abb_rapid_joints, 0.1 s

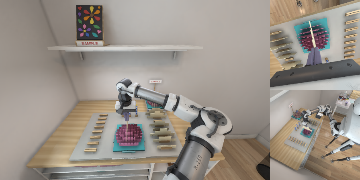R joints 55 102 -76 116 -73 97 -117, 660 32 196, 0 -1 -100, 0 100 -1, 0. Torso joints 642. Base. Camera 260 -3 620, 87 -3 -49, -4 -100 0
MoveAbsJ [55.2,102.0,-76.3,115.7,-73.3,97.1,-116.9], vmax, fine, tool0;
g_MoveTo 0.4;
Set_torso [642.4];
Set_base [0.0,0.0,0.0];

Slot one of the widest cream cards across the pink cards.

MoveAbsJ [55.5,100.9,-77.5,116.6,-74.6,96.0,-116.9], vmax, fine, tool0;
g_MoveTo 0.0;
Set_base [0.0,-0.1,0.0];
